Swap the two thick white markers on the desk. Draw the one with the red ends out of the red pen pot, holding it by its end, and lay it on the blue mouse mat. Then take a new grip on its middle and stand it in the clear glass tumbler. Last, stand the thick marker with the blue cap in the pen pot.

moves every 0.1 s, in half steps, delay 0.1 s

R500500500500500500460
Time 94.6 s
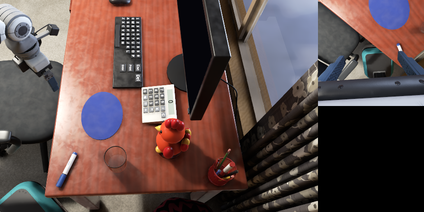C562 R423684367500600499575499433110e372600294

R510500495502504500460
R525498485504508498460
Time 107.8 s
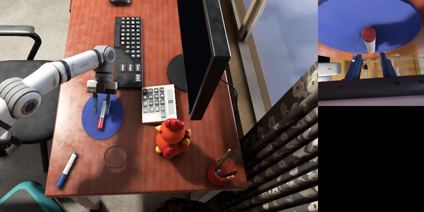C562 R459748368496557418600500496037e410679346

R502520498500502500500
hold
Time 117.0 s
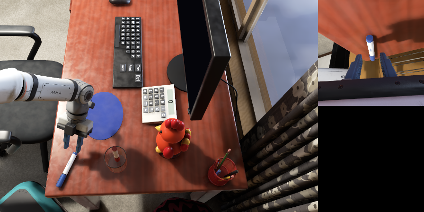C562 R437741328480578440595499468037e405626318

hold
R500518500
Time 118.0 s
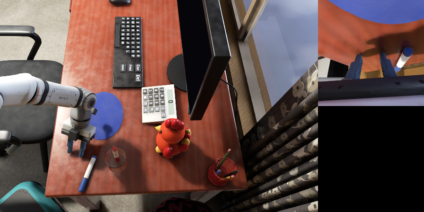C562 R438754327480578440595499468037e409634323

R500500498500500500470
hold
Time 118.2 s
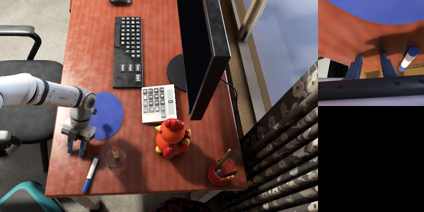C562 R438754327480578440595499468037e409634323

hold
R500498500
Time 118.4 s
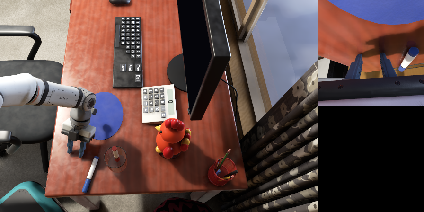C562 R438754327480578440595499468031e409634323

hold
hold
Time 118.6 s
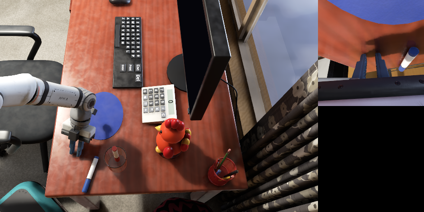C562 R438754327480578440595499468013e409634323

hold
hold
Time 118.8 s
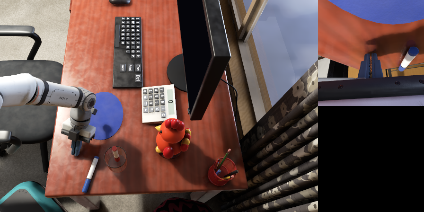C562 R438754327480578440595499468003e409634323

R500500500
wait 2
R506486499500500500531
R518472496500498500500
R538464494498492502500
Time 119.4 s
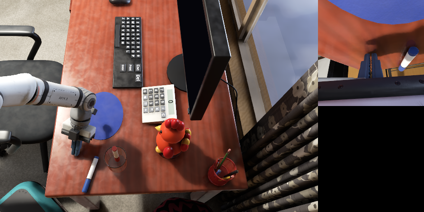C562 R438753327480578440595500468003e409633322

R555468490496488502500
R567480489492484503500
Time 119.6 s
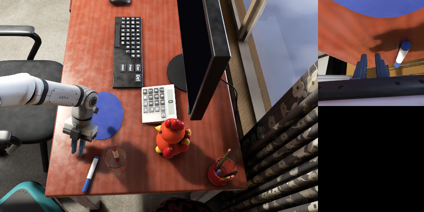C562 R443748326482577439596500472025e410633320

R567492487492482501500
R555498490492484501500
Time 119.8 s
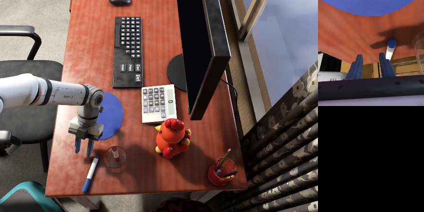C562 R450747325485575436597500477034e412635320

R538498494494488501500
R520500496
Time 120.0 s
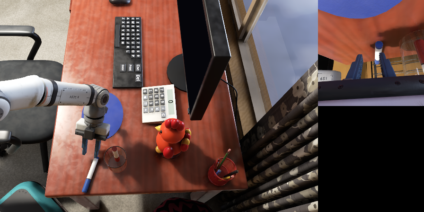C562 R454747325487574434598500481034e413636320

hold
R502500500500498498500
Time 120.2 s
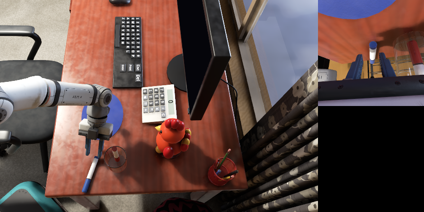C562 R457747324489573433599500484034e414637321

hold
hold
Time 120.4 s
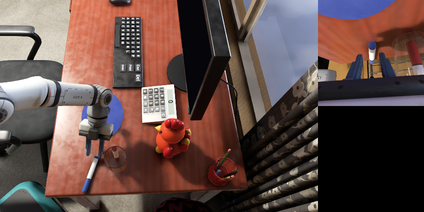C562 R457747324490573432599500485034e414637321

R502514500
R502530500
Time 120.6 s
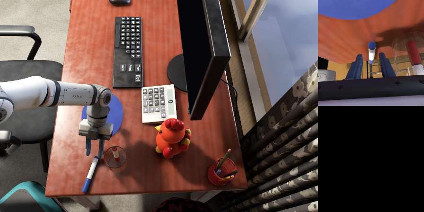C562 R457747324490573432599500485034e414637321

R502536500
R500530498
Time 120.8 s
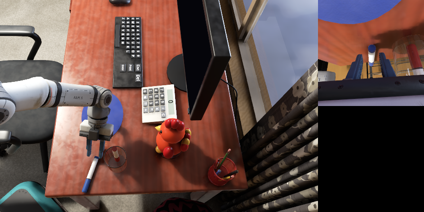C562 R457751324490573432599500485034e416640322

R500516498
hold
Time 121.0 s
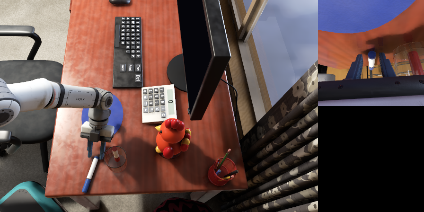C562 R458753324490573432599500485034e416641322

hold
R500500500500500500473
hold
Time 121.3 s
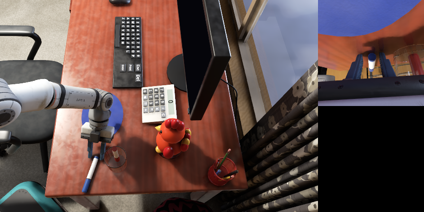C562 R458754324490573432599500485034e416641322

hold
hold
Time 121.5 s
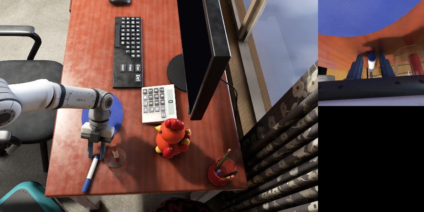C562 R458754324490573432599500485028e416642322

hold
hold
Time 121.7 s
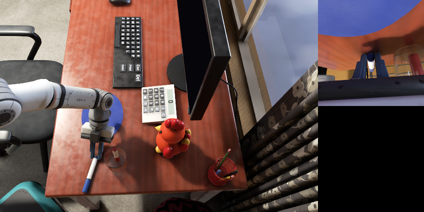C562 R458754324490573432599500485016e416642322

hold
hold
R494480501
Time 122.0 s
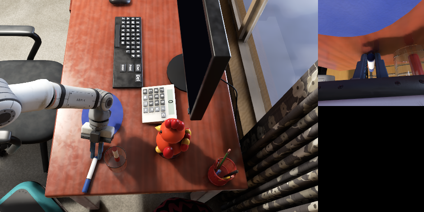C562 R458754324490573432599500485016e416642322

R490458501502502500500
R486434504506508499500
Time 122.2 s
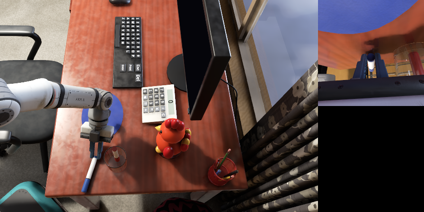C562 R457750324490573433599500484016e415638321

R488418503510516499500
R488412503514526498500
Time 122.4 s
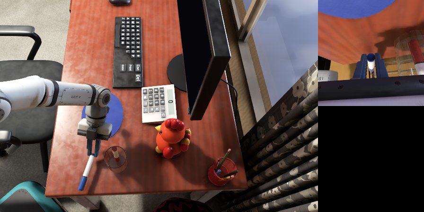C562 R455742325487576436598500479016e412633318

R488412503518530496500
R492414505517532494500
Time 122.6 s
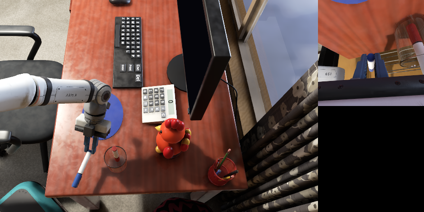C562 R454733325481580443595500469016e409626313

R496416504517534492500
R506420503519532492500
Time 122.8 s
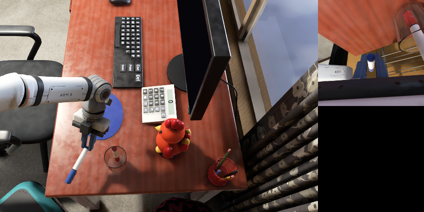C562 R454724326477584450591499458016e407621308

R516426502521530490500
R530434501521530488500
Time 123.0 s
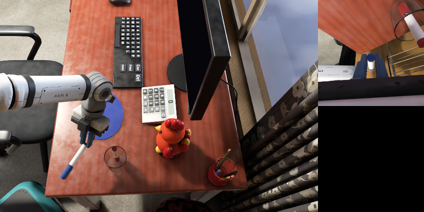C562 R455716326475588459586500448016e404617303

R544440497521530486500
R560448495520526484500
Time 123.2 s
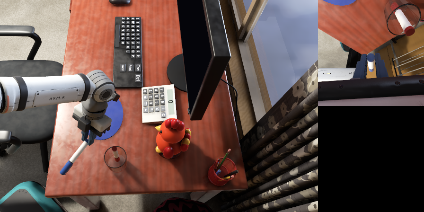C562 R459710326476592469579500439016e403614299

R572456494522524481500
R584464493522524480500
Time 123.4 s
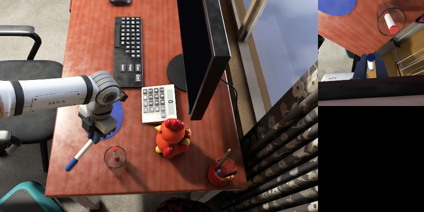C562 R465706325479595475575500434016e403613297

R596468492522522478500
R602472491521522476500
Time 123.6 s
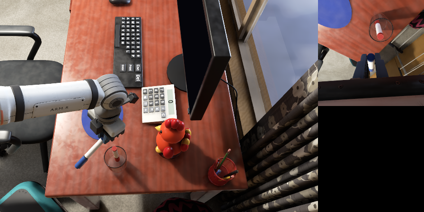C562 R476702324485598487568500426016e406613293

R604474491519522474500
R605474488519522474500
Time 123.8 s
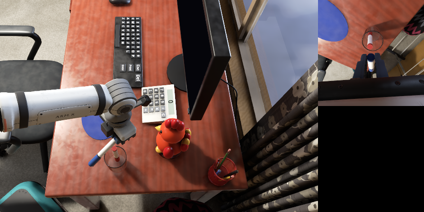C562 R487699324493600495562500421016e409615291

R605472488519520474500
R605472487517520472500
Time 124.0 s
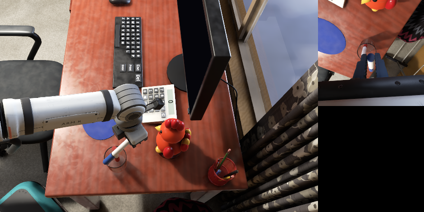C562 R498696322502600502556501417016e412616289

R605472487515522470500
R605472487515522470500
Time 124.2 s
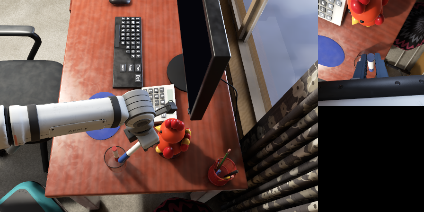C562 R506694321510599506551500414016e413617288

R607472488515522470500
R607470486515522470500
